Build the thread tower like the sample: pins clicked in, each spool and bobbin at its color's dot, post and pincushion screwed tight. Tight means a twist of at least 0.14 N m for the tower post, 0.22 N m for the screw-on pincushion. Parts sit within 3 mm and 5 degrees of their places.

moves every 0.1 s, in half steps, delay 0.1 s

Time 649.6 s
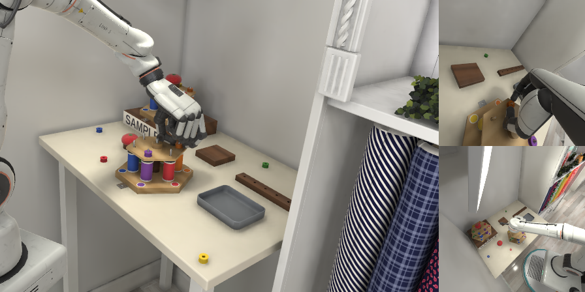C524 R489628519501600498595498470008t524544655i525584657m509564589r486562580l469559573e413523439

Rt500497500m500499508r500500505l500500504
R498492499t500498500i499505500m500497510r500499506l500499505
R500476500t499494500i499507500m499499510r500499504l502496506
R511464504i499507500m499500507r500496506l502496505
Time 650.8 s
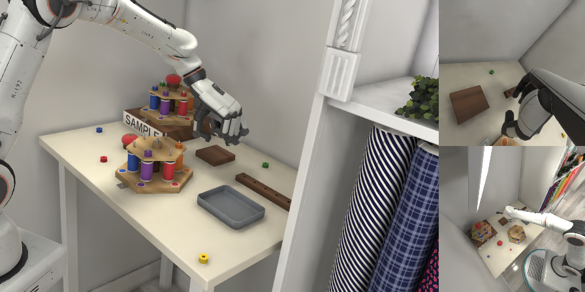C524 R518629532499600498597500477023t523535655i524598656m509562605r486557594l469555585e426531453

R591528538503490497500
R589528537503490497500
R587528537503492497500
R579526534505494497500
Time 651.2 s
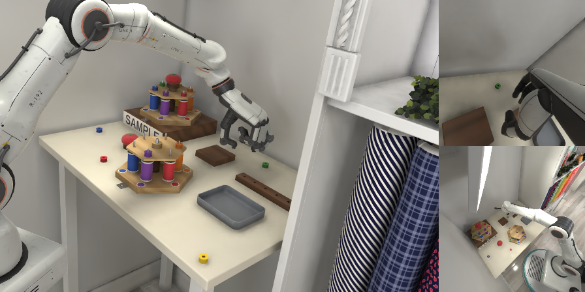C524 R538636541499600498599500484023t523535655i524598656m509562605r486557594l469555585e439541463

R572524530503496497500
R559520525503498497500
R548518522
R531516514
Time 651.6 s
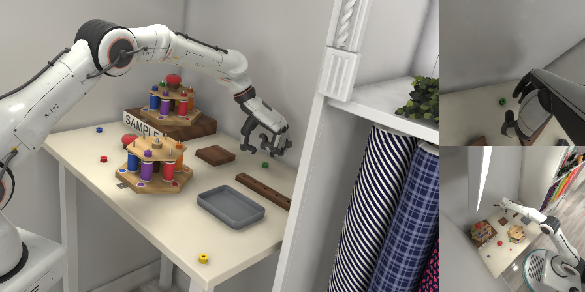C524 R553642547499600499599501487023t523535655i524598656m509562605r486557594l469555585e450555470

R515516507
R505510504
R502504501
hold
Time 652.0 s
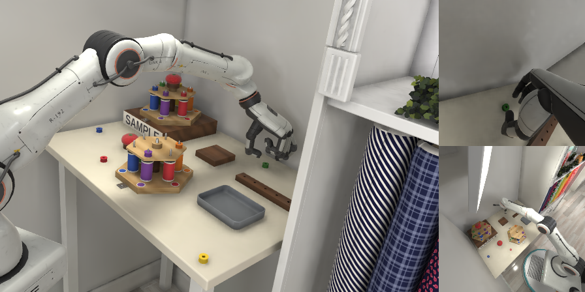C524 R556645549500600500599500487023t523535655i524598656m509562605r486557594l469555585e453560473

R498498499
hold
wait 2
R496496499
hold
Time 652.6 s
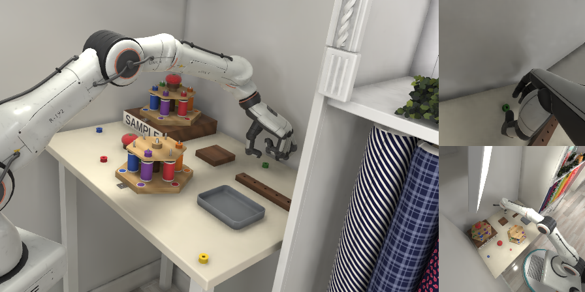C524 R556645549500600500599500487023t523535655i524598656m509562605r486557594l469555585e453560473

hold
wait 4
R496510499t501506500i501495500
R494522500
R494528498i501495500
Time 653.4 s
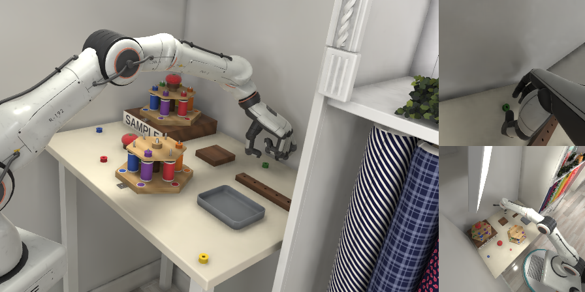C524 R556647549500600500599500487019t524538655i524595656m509562605r486557594l469555585e453560473

R498522499i500495500
R499516497t500501500i500495500
R498508499t500502500i500495500
R498502499t500503500i501495500
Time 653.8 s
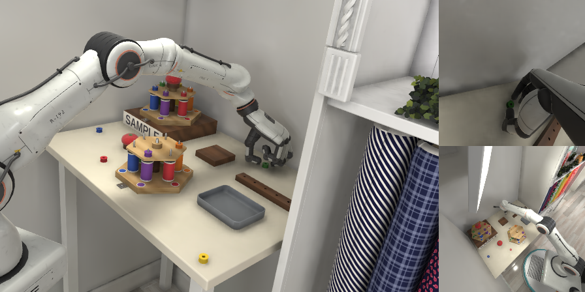C524 R555651549500600500599500487012t524542655i525589656m509562605r486557594l469555585e453561474

R498500499t500504500i501495500
Rt500504500i501495500
Rt500504500i500495500
Rt500501499i500499499r500500499
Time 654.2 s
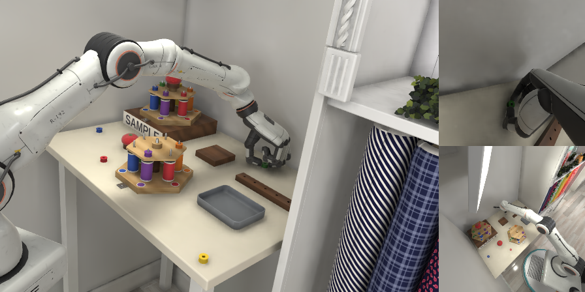C524 R555652549500600500599500487007t524545655i526584657m509562605r486557594l469555585e453561474

Rt501504497i501496497m500500497r500501496l501501497
Rt501507496i502493495m500499495r500500496l501501496
Rm500500495r500500496l501501496
R499494497t500508497i501492497m500500495r500500496l501501496
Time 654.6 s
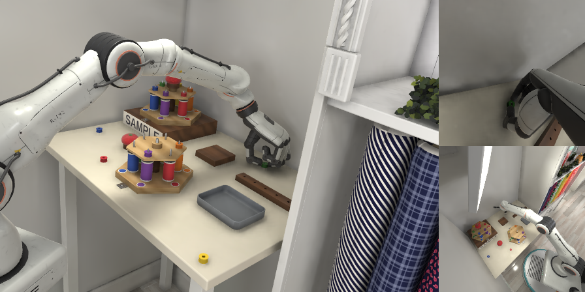C524 R555652549500600500599500487005t525546654i526583655m509562602r486557591l470556582e453561474

R493480496500498500500t500508498m500500496r500500496
R483466494500494500500m500500496r500501496l500501497
R457454490500486500500i501492497m500500496r499501496l500501497
R432450484500480500500t500508497m500500496r499501496l500501497
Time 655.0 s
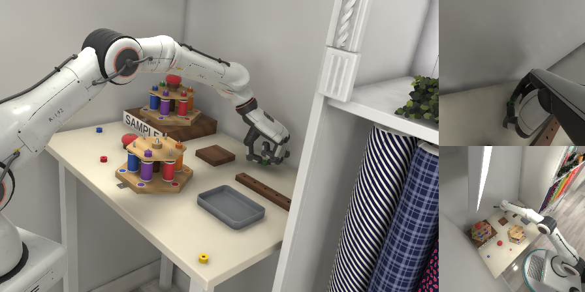C524 R554648549500600500599500489004t525547654i526582656m509562596r486558586l470557577e452558472

R412450480500474500500m500500496r500501496l500501497
R402456477499472502500
R397460473499470502500m500502498r500502498l500501498
R397460473499470502500
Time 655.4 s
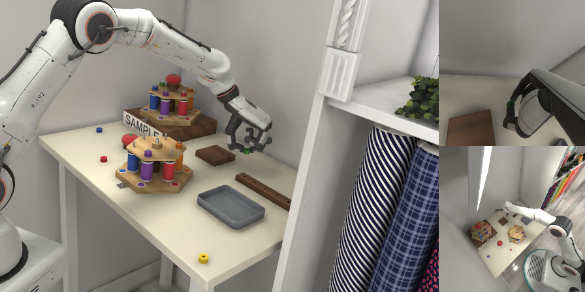C524 R536638545501600500600499507004t525547654i526582656m509562591r486559581l469559574e439540461

R397462475499470502500
R397464475499470504500i502491496m500501499r499502499
R397464475499470504500
R399462476499470502500
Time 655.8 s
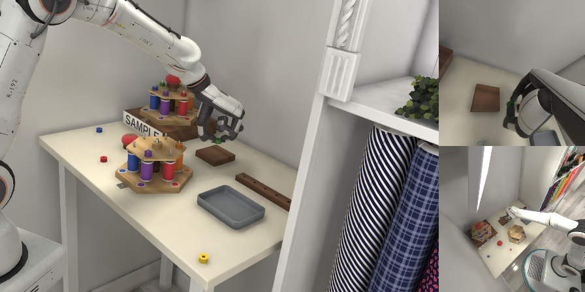C524 R511629539502600500595498533005t525547654i526582656m509564589r486561580l469560572e421526443

R397460475499470502500
R397462475499470504500
R397464475499470504500
R402466477499472504500
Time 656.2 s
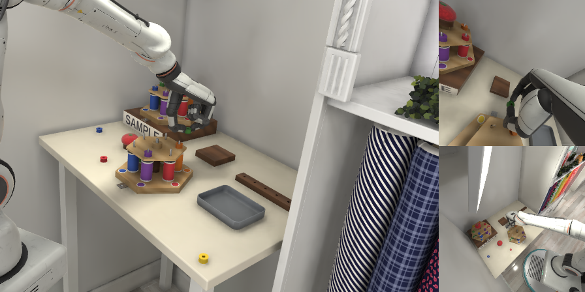C524 R492622534502600500586498551005t525547654i526582657m509564589r485561580l469560572e411521431

R408472479499474504500
R422482481499478504500
R435494485
R451504490499496504500
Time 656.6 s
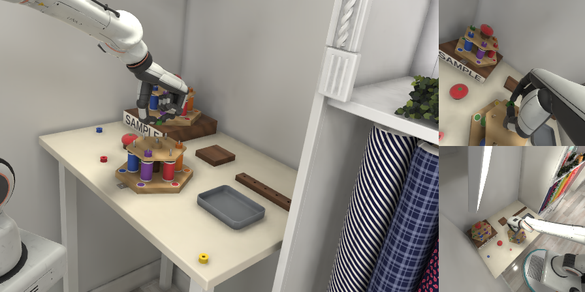C524 R470616529502600501574498567005t525547654i526582657m509564589r485561580l469560572e400520414

R470514495
R486518498
hold
hold
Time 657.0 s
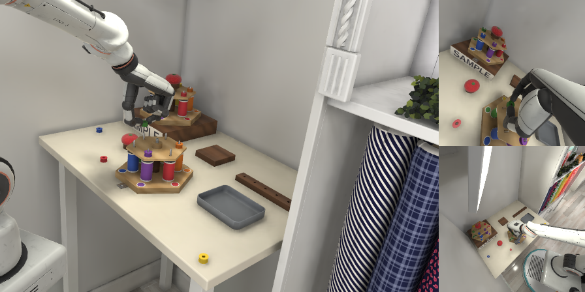C524 R465618527501600500574499567005t525547654i526582657m509564589r485561580l469560572e400520413

hold
R501500498
hold
hold
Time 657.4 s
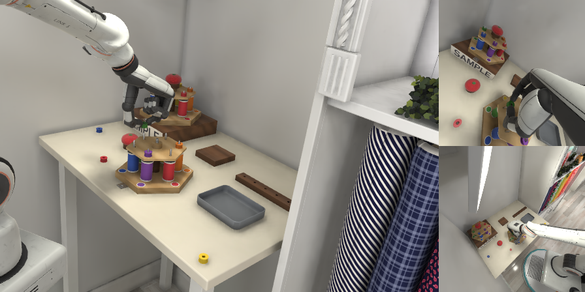C524 R465619527500600500574500567005t525547654i526582657m509564589r485561580l469560572e400520413

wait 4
R502500501
hold
R503500499
hold
hold
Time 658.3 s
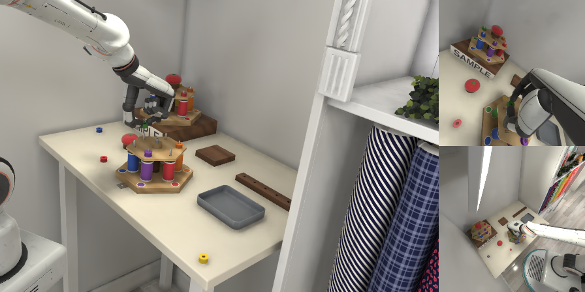C524 R465619528500600500574500567005t525547654i526582657m509564589r485561580l469560572e400520413

R502510501502500501500
R502522501503500503500
R503524499503500503500
R501520498
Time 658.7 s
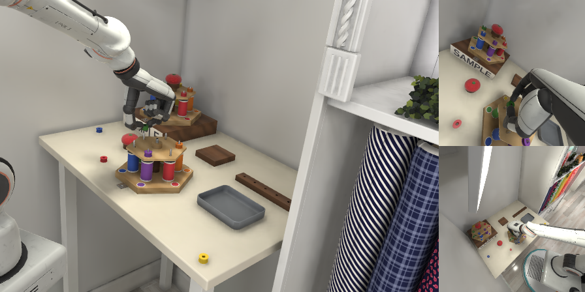C524 R465622528499600501574500567005t525547654i526582657m509564589r485561580l469560572e400520414

R499520497
R499520497
R501520498
R501516498
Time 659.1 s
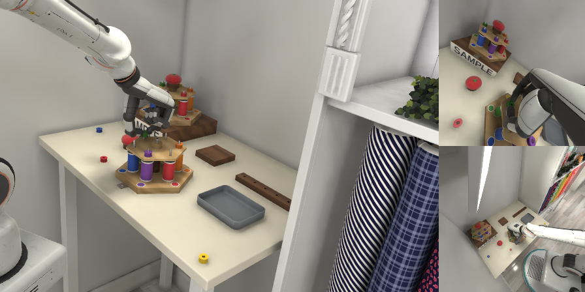C524 R465626528499600502574500568005t525547654i526582657m509564589r485561580l469560572e401520416

hold
hold
hold
R500500500
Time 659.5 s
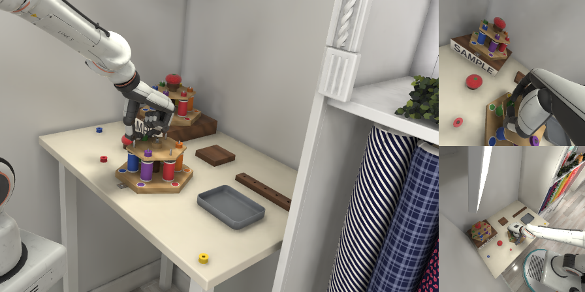C524 R465628528499600502574500567005t525547654i526582657m509564589r485561580l469560572e401520417

Rt501504499i501496498
R501498498t501500500i500499500
R501496498t500499500i500501500
Rt500499500i500502500
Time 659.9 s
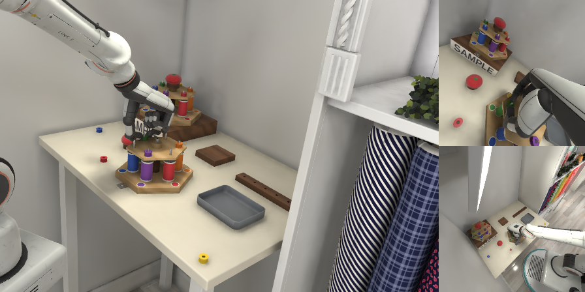C524 R465628528499600502574500568006t525546655i526582657m509564589r485561580l469560572e401520417

Rt500498499i500502499
Rt500497499i500502499
Rt499495500i499506500m500498506r500497504l501497503
Rt499498500m500497510r500498504l500498504
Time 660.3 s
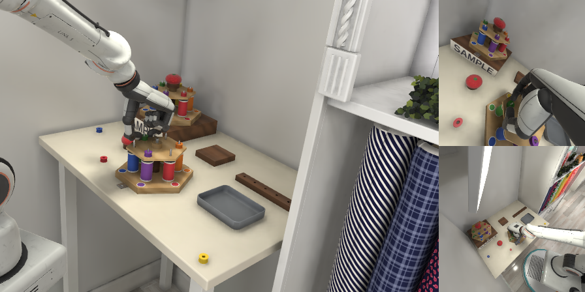C524 R465628528499600502574500567010t525543654i526585656m509564589r485561580l469560572e401520416

R497496501i499504500m500498511r500497509l501498508
R494484506t499496500i498507500m499500508r500500506l501499505
R486476518500498500500t499494501i498508500m499500506r500499503
R468486540500492500500i499506500r500500503l500500502
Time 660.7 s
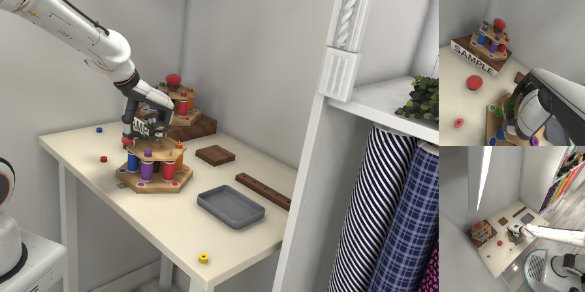C524 R464626529499600502574499568018t524539654i524594657m509562602r486558589l469556580e401520416

R451504562500486500500t500498500m500500502l500500502
R440518575500480500500r500500503l501500502
R438524581500476500500r500500503l501500502
R436526582500474500500
